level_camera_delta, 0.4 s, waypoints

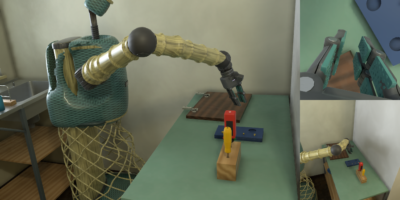R 402 557 1494, 36 93 -7, -89 32 -31, 25. Base. Camera 702, -3 32 95, 100 9 0

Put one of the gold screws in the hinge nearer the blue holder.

R527525392483457524500 B500500500
